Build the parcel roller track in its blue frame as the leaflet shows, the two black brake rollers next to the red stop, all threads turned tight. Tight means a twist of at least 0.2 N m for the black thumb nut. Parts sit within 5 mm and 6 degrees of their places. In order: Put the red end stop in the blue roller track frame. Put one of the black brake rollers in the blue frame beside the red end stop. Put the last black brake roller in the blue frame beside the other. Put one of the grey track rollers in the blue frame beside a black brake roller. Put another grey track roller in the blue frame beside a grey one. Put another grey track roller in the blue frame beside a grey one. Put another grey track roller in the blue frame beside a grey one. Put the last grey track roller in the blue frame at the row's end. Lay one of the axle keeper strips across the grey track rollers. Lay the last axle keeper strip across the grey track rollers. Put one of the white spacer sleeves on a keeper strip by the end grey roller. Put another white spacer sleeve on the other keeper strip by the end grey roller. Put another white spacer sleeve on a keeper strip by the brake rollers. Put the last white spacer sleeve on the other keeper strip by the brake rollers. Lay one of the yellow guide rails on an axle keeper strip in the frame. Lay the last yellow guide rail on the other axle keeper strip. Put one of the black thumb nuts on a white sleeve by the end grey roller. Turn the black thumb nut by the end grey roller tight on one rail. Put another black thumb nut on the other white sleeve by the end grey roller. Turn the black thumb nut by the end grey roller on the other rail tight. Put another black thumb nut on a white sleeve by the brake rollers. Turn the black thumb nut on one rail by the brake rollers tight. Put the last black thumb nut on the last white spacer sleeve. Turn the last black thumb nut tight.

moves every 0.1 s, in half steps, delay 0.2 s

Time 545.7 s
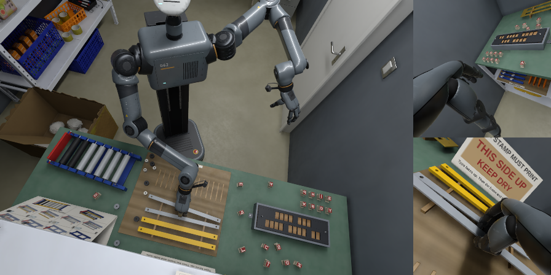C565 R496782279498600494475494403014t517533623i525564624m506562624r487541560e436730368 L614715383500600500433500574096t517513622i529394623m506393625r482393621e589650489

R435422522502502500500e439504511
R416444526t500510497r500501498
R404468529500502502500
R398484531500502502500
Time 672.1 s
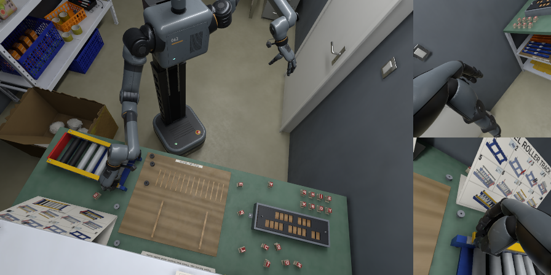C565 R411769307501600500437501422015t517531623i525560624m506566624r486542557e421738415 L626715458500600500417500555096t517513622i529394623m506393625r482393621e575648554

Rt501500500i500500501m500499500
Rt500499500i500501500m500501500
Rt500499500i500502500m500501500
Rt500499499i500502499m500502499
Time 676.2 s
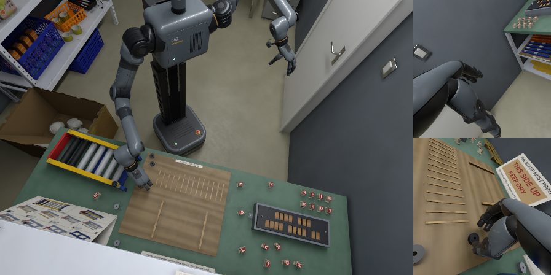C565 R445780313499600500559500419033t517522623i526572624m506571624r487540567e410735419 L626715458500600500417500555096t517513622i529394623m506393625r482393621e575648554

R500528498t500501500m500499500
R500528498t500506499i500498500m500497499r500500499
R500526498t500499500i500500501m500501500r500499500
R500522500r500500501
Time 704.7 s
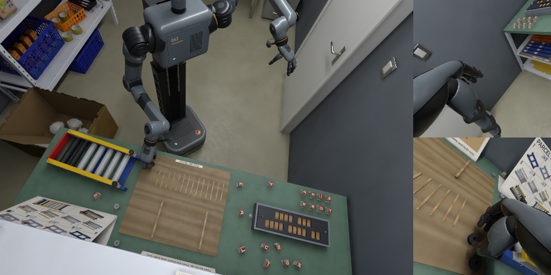C565 R450781340500600500459500409033t517521623i526571625m506572625r487540566e421743444 L626715458500600500417500555096t517513622i529394623m506393625r482393621e575648554

R499528502t500505499i500497500m500497499r500500499
R500530502t500499500i500501500m500501500r500501500
R500526502i500501500r500500501
R500520500t500498501r500500501
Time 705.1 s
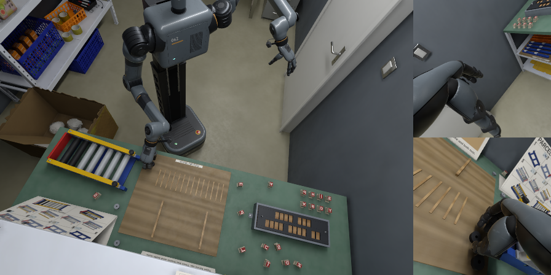C565 R450784340500600499459499409030t517523623i526570624m506570624r487540566e421743445 L626715458500600500417500555096t517513622i529394623m506393625r482393621e575648554

R500510500
hold
hold
Rt500502499
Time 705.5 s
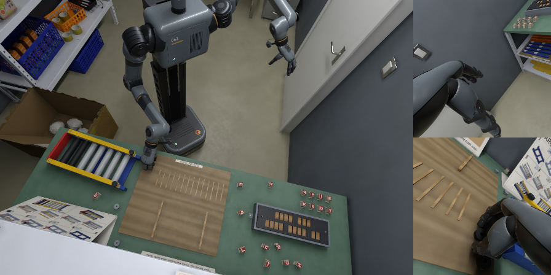C565 R450789340500600499459499409031t517523624i526571624m506570624r487540567e421743445 L626715458500600500417500555096t517513622i529394623m506393625r482393621e575648554

Rt500506499i500496500m500496500
Rt500506500
Rt500503500i500496500m500496500
Rt500502500i500496500m500496500
Rt500503500i500496500m500496500
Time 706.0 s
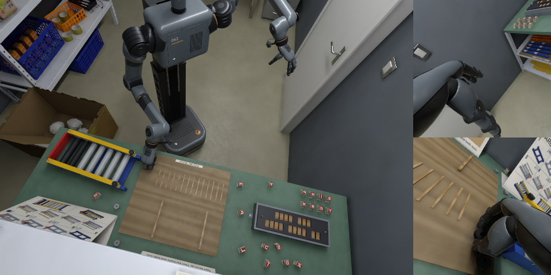C565 R450789340500600499459499409023t517528623i525567624m506567624r487540567e421743445 L626715458500600500417500555096t517513622i529394623m506393625r482393621e575648554

Rt500499500i500496500m500501500
Rt500502500i500500499m500499500
Rt500506498i500499499m500498499r500500497
hold
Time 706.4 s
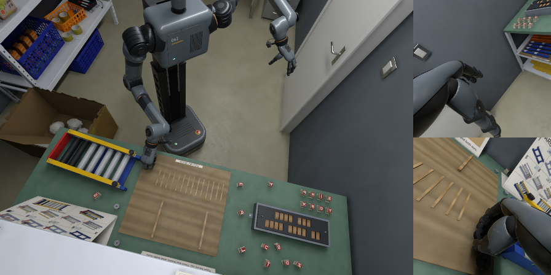C565 R450789340500600499459499409022t517527624i525565625m506566625r487540567e421743445 L626715458500600500417500555096t517513622i529394623m506393625r482393621e575648554

Ri500498500m500497499r500500497
R500488500t501504499r500500497
R500472500i500497500r500500497
R494446499r500500497
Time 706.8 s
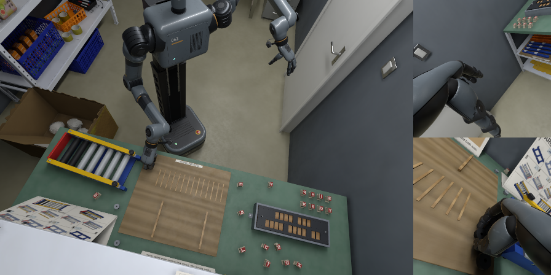C565 R450788340500600499459499409020t517529623i525566624m506566625r487540564e421743445 L626715458500600500417500555096t517513622i529394623m506393625r482393621e575648554

R487422499r500501498e487498491
R471410499500498500500t500505499r500501498e477494491
R450412498500496500500t500506499m500497499
R427428497500494500500t500507499i500497499m500496499r500501498
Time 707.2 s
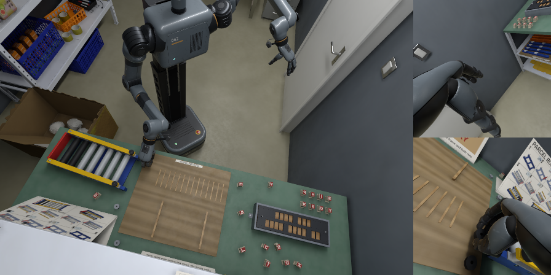C565 R448775340500600499460499408020t517529623i525565625m506565624r487541560e420742445 L626715458500600500417500555096t517513622i529394623m506393625r482393621e575648554

R411450497500492500500r500501498
R399470498500492502500i500496499
R394486497500492502500r500501499
R392496497500492500500
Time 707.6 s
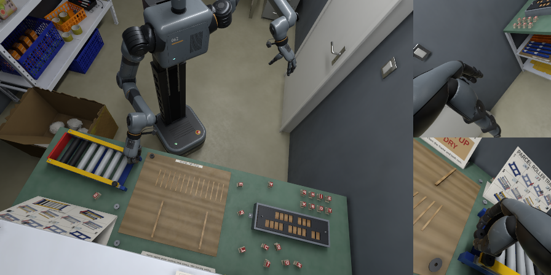C565 R432762340500600499464499407019t517529623i525565624m506565625r487542558e413740445 L626715458500600500417500555096t517513622i529394623m506393625r482393621e575648554

R392500497500492500500
R390500498500492500500
R392500497500492500500e454470515
R392500497500492502500
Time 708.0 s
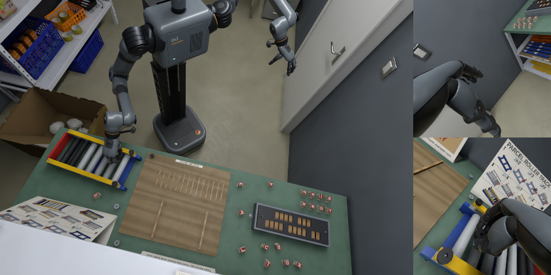C565 R409760339500600499470499404019t517529623i525564624m506565625r486543557e403735450 L626715458500600500417500555096t517513622i529394623m506393625r482393621e575648554

R392498497499492502500
R390500498498492500500
R391500500500492500500
R391500500500492500500
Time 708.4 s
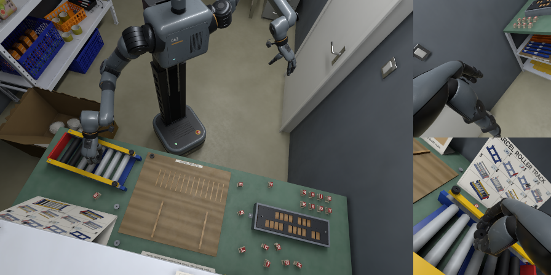C565 R385760339499600499477499403019t517529623i525564624m506565625r486543557e394728452 L626715458500600500417500555096t517513622i529394623m506393625r482393621e575648554

R392500497500492502500
R392500497500492502500
R392500497500492500500
R392500497498492500500
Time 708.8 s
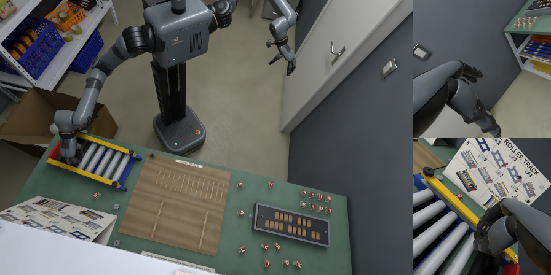C565 R362760339499600500483500401019t517529623i525564624m506565625r486543557e387721450 L626715458500600500417500555096t517513622i529394623m506393625r482393621e575648554

R392498497499494502500
R395498499500494502500
R401498499500492502500
R426506499
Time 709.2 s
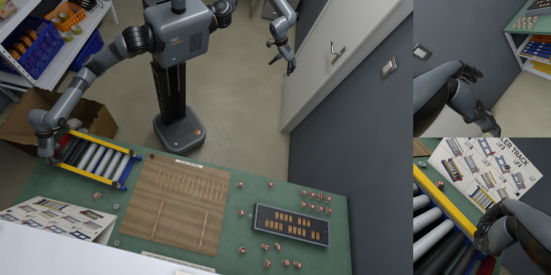C565 R339760338499600499489499401019t517529623i525564624m506565625r486543557e381714444 L626715458500600500417500555096t517513622i529394623m506393625r482393621e575648554

R457518500500498502500
R482518500t502507498i500497499r500500499
R494508499
hold
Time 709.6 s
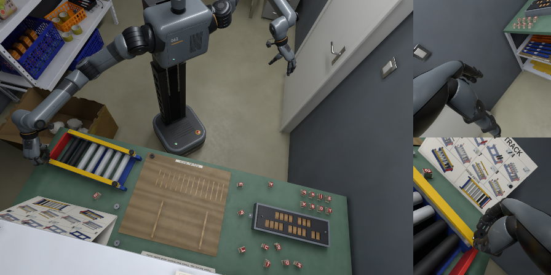C565 R325763338499600499493499400019t517529623i525564624m506565625r486543557e378709435 L625715458500600500417500555096t517513622i529394623m506393625r482393621e575648554

Rt501505499i500498500m500497499r500500501
Rr500499502
hold
Rt500505499
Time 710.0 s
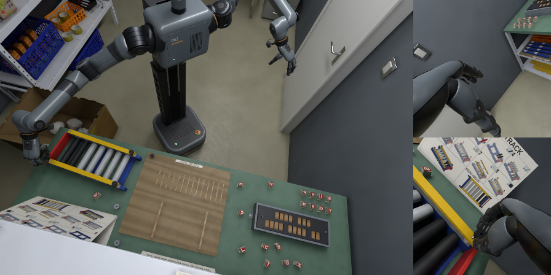C565 R325763338499600499492499400019t518529623i525565625m506565625r486543557e378709434 L626715458500600500417500555096t517513622i529394623m506393625r482393621e575648554

R500502500498498499500
R500504500495498497500
R501508498495498497500i500497499
R501510498496498499500t500506499
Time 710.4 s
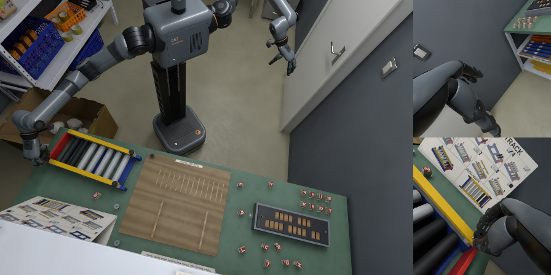C565 R325764338500600498493498400020t517529623i525565625m506565625r487542558e378710433 L626715458500600500417500555096t517513622i529394623m506393625r482393621e575648554

R501514498
R500518500498500499500
R500514500
hold
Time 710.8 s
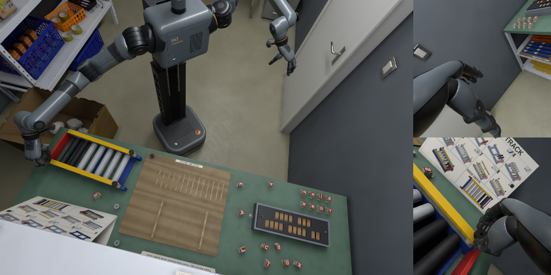C565 R325766337501600496494496400019t517529623i525565625m506565625r487542558e379711433 L626715458500600500417500555096t517513622i529394623m506393625r482393621e575648554

hold
Rt500504499i500498499m500498499
Rt500501500i500499500m500499500
Rt500499500i500501500m500501500
Rt500498500i500501500m500501500
Rt500498500i500502500m500502500
Rt500497500i500503500m500503500
Rt500495500i500505500m500505500r500499502
Rr500499505
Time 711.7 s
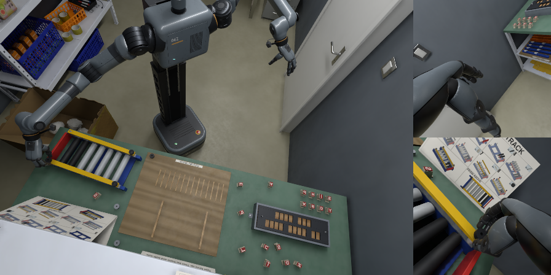C565 R325767337501600495494495400023t517527624i525567625m506567625r487542558e380711432 L626715458500600500417500555096t517513622i529394623m506393625r482393621e575648554

Rr500499506
Rr500499505
R504500499502500500500r500499504
R520502499504500501500
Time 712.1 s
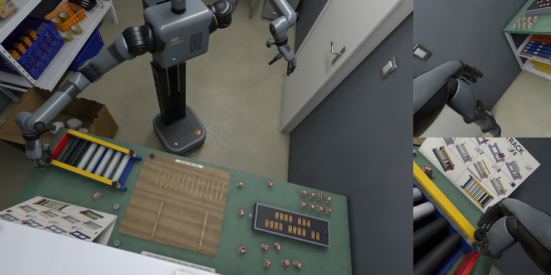C565 R325768338501600495494495400032t517523624i526571625m506572625r487541563e380711433 L626715458500600500417500555096t517513622i529394623m506393625r482393621e575648554

R534502504507500502500
R533502519
R521500526
R491500514
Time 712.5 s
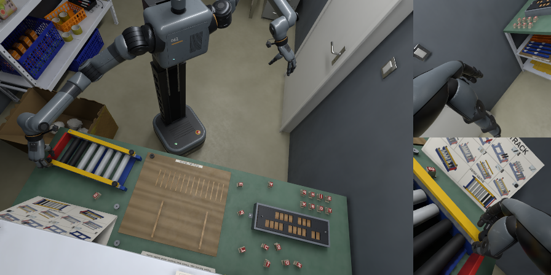C565 R329768338500600498494498400033t517522624i526572625m506572625r487540566e380712435 L626715458500600500417500555096t517513622i529394623m506393625r482393621e575648554

R465500500m500497499
R452502497m500495499
R451502503m500493498
R452500514m500493498 L496498501
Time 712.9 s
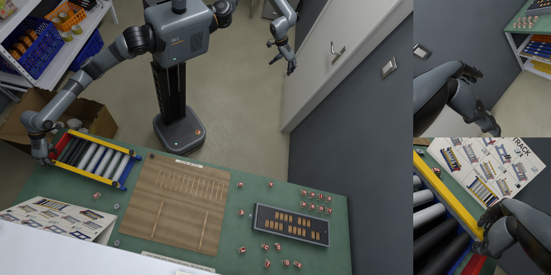C565 R330768340500600499495499400035t517522624i526572625m506577626r487540566e380712437 L626715458500600500416500555096t517513622i529394623m506393625r482393621e575648554

R457498510m500495498
R479500472i499493499m500501500 L500500502
R507498443i499492499
R528498456i500497500m500502501 L502500500
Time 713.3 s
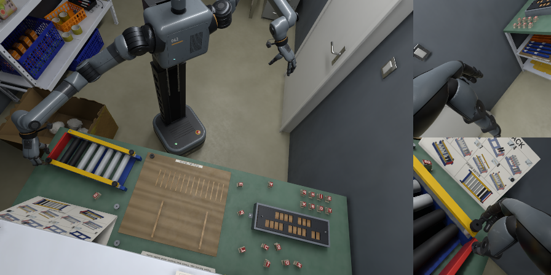C565 R320768341501600499494499400035t517522624i526577625m506569624r487540566e379709430 L626715458500600500417500555096t517513622i529394623m506393625r482393621e575648554

R540500486i500501500
R544500496i500501500 L501500504
R547500499t504504500i500501500 L501500506
R544500528t505506500
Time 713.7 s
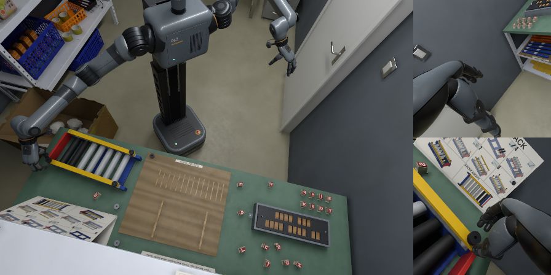C565 R323768334500600499494499400036t513518624i526570625m506571624r487540566e380709426 L625715457500600500417500555096t517513622i529394623m506393625r482393621e575648553

R527502551t503506500 L501502498
R490502537t500501500 L500500498
R462500513 L498498499
R453500501
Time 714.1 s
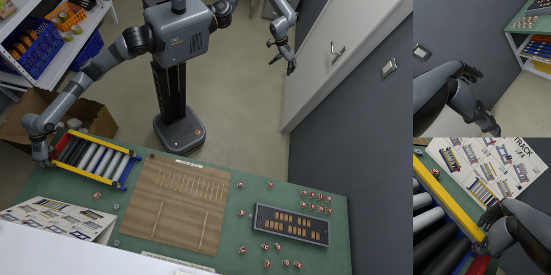C565 R332768339500600499494499400032t518523624i526571625m506571625r487540566e380713438 L626715458500600500416500555096t517513622i529394623m506393625r482393621e575648554

R450502506
R450502514m500494499 L498500499
R457500510
R479500474m500499500
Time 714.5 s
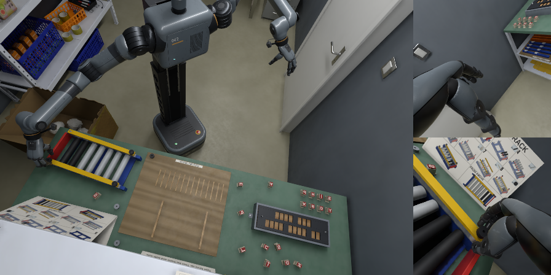C565 R325768339501600499495499400034t517522624i526573625m506574625r487540566e379711433 L626715458500600500416500555096t517513622i529394623m506393625r482393621e575648554

R507498443i499493499m500501500
R530498456i500497500 L500500500
R540500486i500499500
R544500496i500501500 L501500504
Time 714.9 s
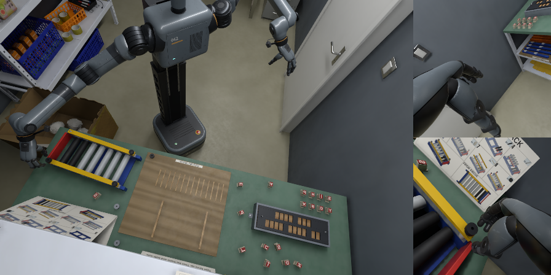C565 R320768335501600498494499400032t517522624i526572625m506571625r487540566e380707423 L625715458500600500417501555096t517513622i529394623m506393625r482393621e575648553

R545500499t504504500
R544500528t505507500 L503500503
R529502553t504507499
R493502539t501502500 L500500498
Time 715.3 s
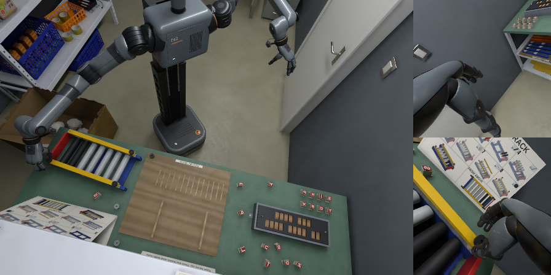C565 R328768334500600499494499400037t515518624i526571624m506571625r487540566e380711429 L625714458500600500417501555096t517513622i529394623m506393625r482393621e575648553

R462500513t499499500 L498500499
R451500502
R450502504
R450502514502502500500m500494499 L497498497
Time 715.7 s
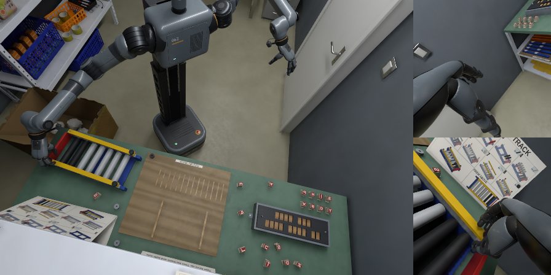C565 R330768340500600498495498400034t518523624i526571624m506575625r487540566e380713436 L626715459500600500416500555096t517513622i529394623m506393625r482393621e575648554

R457500510m500496499
R479500474i499494500m500499500
R507498445i499493500m500501500
R530498456i500498500 L502500501
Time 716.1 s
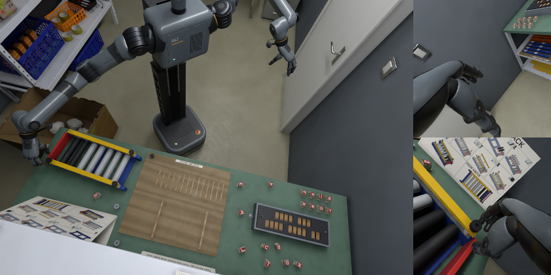C565 R320768341501600499494499400035t517522624i526576625m506571625r487540566e379709430 L626715457500600500417500555096t517513622i529394623m506393625r482393621e575648553

R540500486
R544500496i500501500e501516537 L501500504
R545500499t505505500e501514537
R544500528 L500502502
